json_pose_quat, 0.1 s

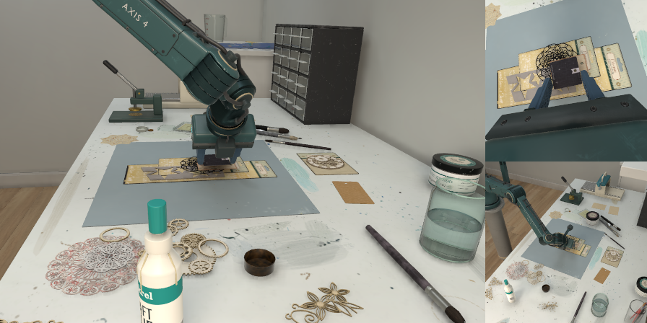R 558 -20 40, -1 66 -75, 100 1 -1, 55. Camera 459 -712 296, 20 91 -35, 98 -20 4
{"arm": {"position": [0.558, -0.020, 0.040], "rotation": [0.251, -0.658, -0.667, -0.244], "gripper": 0.055}}

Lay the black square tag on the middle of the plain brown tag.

{"arm": {"position": [0.557, -0.020, 0.043], "gripper": 0.054}}
